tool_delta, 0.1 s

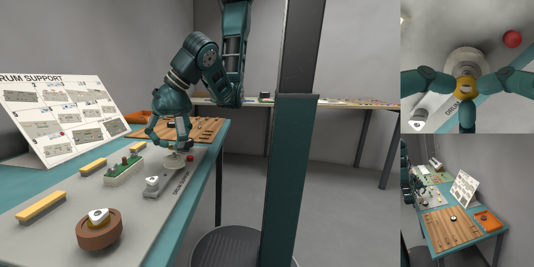R -69 172 463, 0 100 0, 100 0 -7, 23, tips 0 -21 136, 17 10 136, -17 10 136. Base. Camera 234, 0 28 96, 100 1 0

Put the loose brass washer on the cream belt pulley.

R501501511500500500486t500506497i491495495m509495495
